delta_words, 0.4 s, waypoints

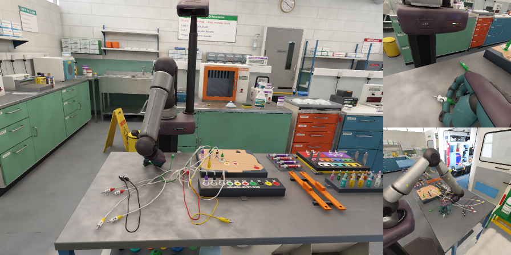R -175 510 1001, -38 85 37, 66 -3 75, 0, tips 19 35 105, 19 56 107, 6 44 65, -10 40 59, -21 40 53. Base. Camera 506, 1 30 95, 100 -5 0

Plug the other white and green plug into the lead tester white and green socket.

R right 7 up 45 near 5 tipnear 2 cw 3 tipleft 1t500509496i502491495m500500498r500501498l500501498 B500500500
